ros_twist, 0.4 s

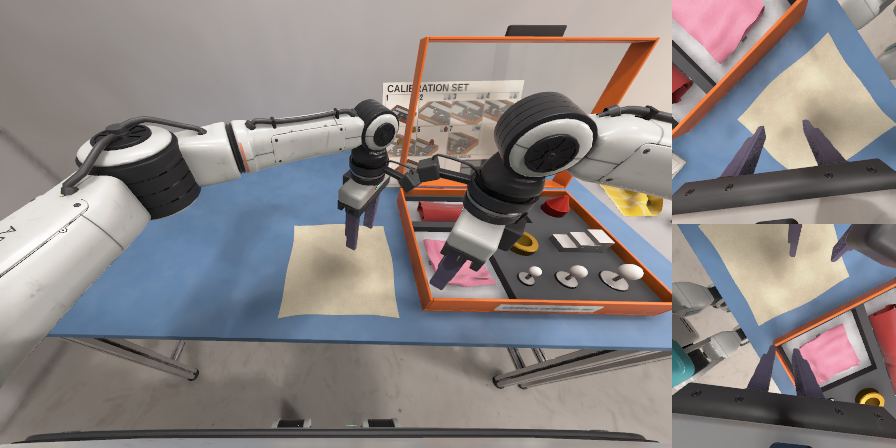R 353 -193 111, 0 -1 -100, 80 -61 1, 30. L 493 -59 57, 0 0 -100, -82 57 0, 69. Base. Head 0 48. Camera 149 0 471, 67 0 -74, 0 -100 0

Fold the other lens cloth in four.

right_twist: {linear: {x: -0.020, y: 0.136, z: -0.032}, angular: {x: 0.00, y: -0.01, z: -0.69}}
right_gripper: {position: 0.033}
left_twist: {linear: {x: 0.045, y: 0.042, z: 0.005}, angular: {x: 0.00, y: -0.01, z: -0.66}}
left_gripper: {position: 0.056}
cmd_vel: {linear: {x: 0.000, y: 0.000}, angular: {z: 0.000}}
head: {pan: 0.00, tilt: 0.00}
